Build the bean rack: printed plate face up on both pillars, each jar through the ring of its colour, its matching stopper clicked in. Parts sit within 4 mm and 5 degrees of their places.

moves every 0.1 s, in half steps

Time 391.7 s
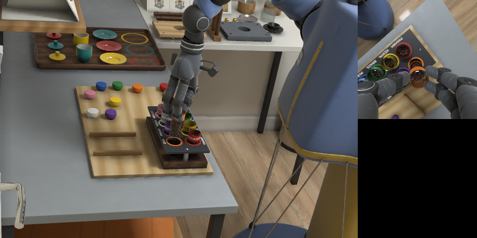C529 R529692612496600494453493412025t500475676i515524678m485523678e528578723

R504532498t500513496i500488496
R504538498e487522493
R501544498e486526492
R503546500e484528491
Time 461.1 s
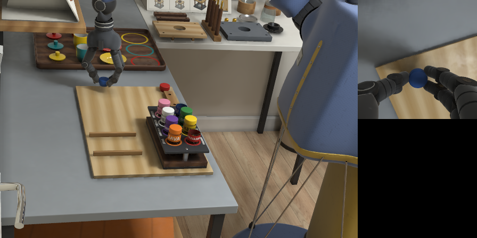C529 R469717702507600499599493492024t500475676i515521678m485522678e524593785

R563450449500466500500
R575452440501466498500e513458468
R579456438501466498500e514460463
R581460435501466498500e512464462
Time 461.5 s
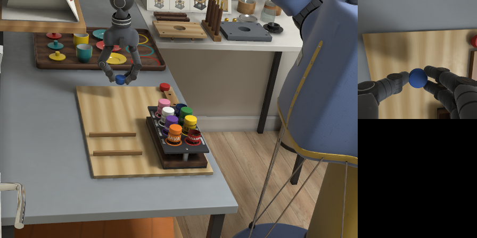C529 R484708689506600502598494517024t500475676i515521678m485522678e528584779

R581462435500466500500e511468464
R582464436498466499500e511468461
R584466434500466497500
R584468434500464497500
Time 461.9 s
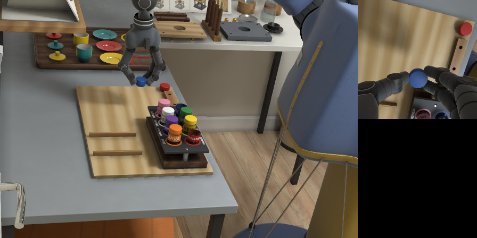C529 R501701676506600503591493541024t500475676i515521678m485522678e531576771

R582470433501464498500
R584474434501466498500
R584476434498466499500e510476451
R585478433498466499500e512476449
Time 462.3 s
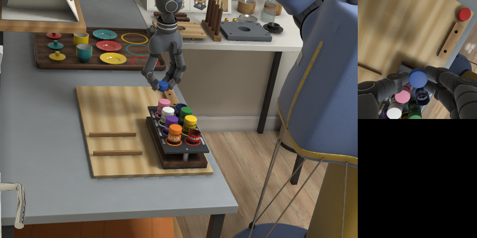C529 R516697664505600505579493561024t500475676i515521678m485522678e533570760

R579484438498466499500e511480447
R571492442500466497500
R552502458500472497500
R534512473498480499500
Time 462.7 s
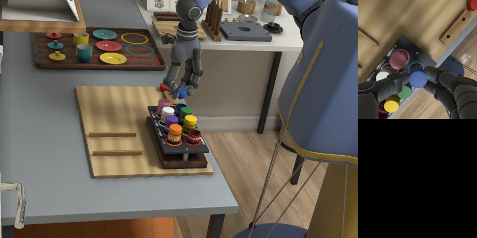C529 R531696652504600506561493579024t500475676i515521678m485522678e535566749

R518510486498490499500
hold
hold
hold
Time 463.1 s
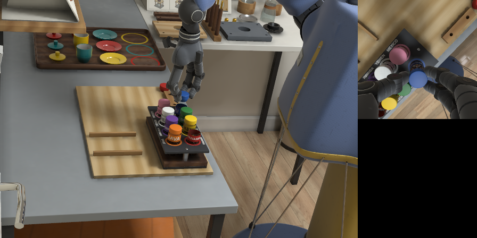C529 R532697651504600506559493580024t500475676i515521678m485522678e535566747

R503512500
R502524501
R500526500
R501522498
